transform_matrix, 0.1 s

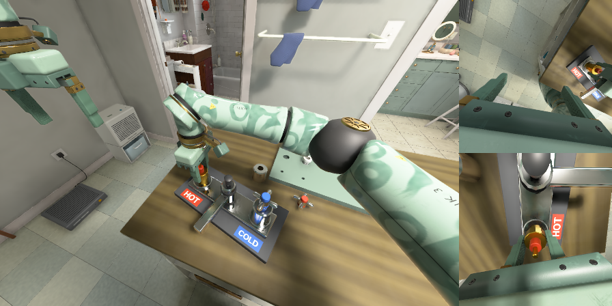R 466 116 86, 0 -1 -100, -96 29 -1, 39. L 436 368 273, 0 0 -100, 0 -100 0, 110. Base. Camera 180 7 442, 73 6 -69, 8 -100 0
right matrix: -0.287 -0.958 0.002 0.466 -0.958 0.287 -0.011 0.116 0.010 -0.005 -1.000 0.086; gripper: 0.039
left matrix: 1.000 0.001 -0.001 0.436 0.001 -1.000 0.000 0.368 -0.001 0.000 -1.000 0.273; gripper: 0.110
base: 0.000 0.000 0.000

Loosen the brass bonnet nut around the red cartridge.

right matrix: -0.193 -0.981 0.003 0.467 -0.981 0.193 -0.011 0.116 0.010 -0.005 -1.000 0.087; gripper: 0.000
left matrix: 1.000 0.000 0.000 0.436 0.000 -1.000 0.000 0.369 0.000 0.000 -1.000 0.272
